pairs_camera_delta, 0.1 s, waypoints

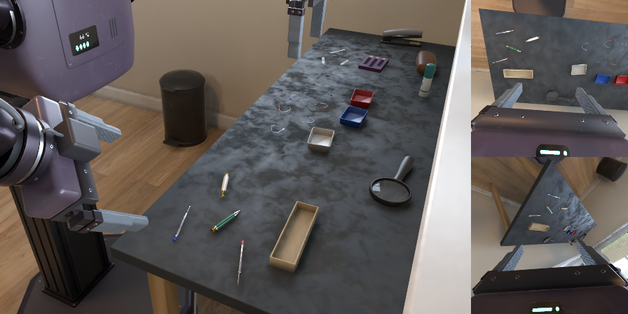R -133 23 501, 46 22 86, -36 -84 41, 110. L 126 -209 770, -1 83 56, 44 -50 74, 110. Camera 569, 1 -83 -56

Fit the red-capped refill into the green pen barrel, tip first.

R: position x=+71 y=+6 z=+93 rotation rx=+2.7 ry=-7.9 rz=-13.8 | L: position x=+0 y=+0 z=+0 rotation rx=-0.1 ry=+0.0 rz=+0.0
